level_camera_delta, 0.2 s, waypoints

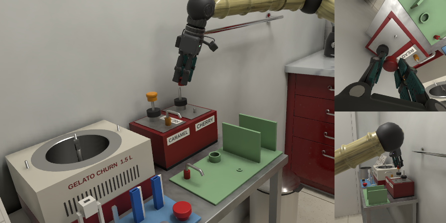R 31 234 969, -31 94 11, -36 -1 -93, 35. Camera 496, -3 34 94, 99 10 0

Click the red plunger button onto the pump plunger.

R492491531501503500490
